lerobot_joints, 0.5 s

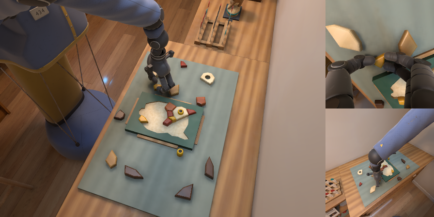R joints 123 8 -131 116 -45 16 -147, 631 37 28, 0 0 -100, 94 -35 0, 20, tips 0 -22 159, 15 20 160, -15 20 160. Torso joints 612. Base. Camera 980 -578 893, -26 49 -83, 88 47 0
{"j1.pos": 123.3, "j2.pos": 8.2, "j3.pos": -131.0, "j4.pos": 116.3, "j5.pos": -45.2, "j6.pos": 15.7, "j7.pos": -147.0, "grip.pos": 13, "thumb_x.pos": 0.0, "thumb_y.pos": -22.3, "thumb_z.pos": 158.8, "index_x.pos": 15.2, "index_y.pos": 19.6, "index_z.pos": 160.1, "middle_x.pos": -15.2, "middle_y.pos": 19.8, "middle_z.pos": 160.3, "t1.pos": 611.7, "forward.pos": 0.0, "left.pos": 0.0, "turn_left.pos": 0.0}

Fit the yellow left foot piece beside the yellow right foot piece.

{"j1.pos": 123.9, "j2.pos": 8.4, "j3.pos": -130.6, "j4.pos": 116.4, "j5.pos": -45.5, "j6.pos": 16.4, "j7.pos": -147.0, "grip.pos": 3, "thumb_x.pos": 0.0, "thumb_y.pos": -15.4, "thumb_z.pos": 154.9, "index_x.pos": 15.2, "index_y.pos": 13.6, "index_z.pos": 157.1, "middle_x.pos": -15.2, "middle_y.pos": 13.8, "middle_z.pos": 157.3, "t1.pos": 611.7, "forward.pos": 0.0, "left.pos": 0.0, "turn_left.pos": 0.0}
